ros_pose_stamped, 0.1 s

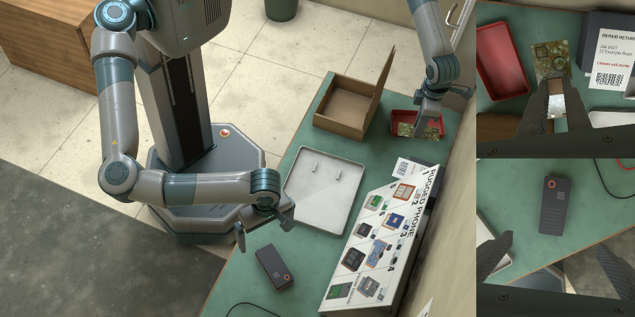R 670 -262 154, 0 0 -100, -24 -97 0, 128. L 732 328 149, 0 -1 -100, 58 -81 0, 21. Camera 1106 -685 1428, -44 35 -83, 67 74 -4
right_pose: {position: {x: 0.6703, y: -0.2620, z: 0.1537}, orientation: {x: 0.992, y: -0.123, z: 0.000, w: 0.000}}
right_gripper: {position: 0.1279}
left_pose: {position: {x: 0.7316, y: 0.3277, z: 0.1487}, orientation: {x: 0.952, y: 0.307, z: -0.003, w: 0.002}}
left_gripper: {position: 0.0209}

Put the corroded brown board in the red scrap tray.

right_pose: {position: {x: 0.6703, y: -0.2620, z: 0.1539}, orientation: {x: 0.992, y: -0.123, z: -0.001, w: 0.000}}
right_gripper: {position: 0.1280}
left_pose: {position: {x: 0.7218, y: 0.3837, z: 0.1135}, orientation: {x: 0.945, y: 0.328, z: 0.000, w: 0.000}}
left_gripper: {position: 0.0160}
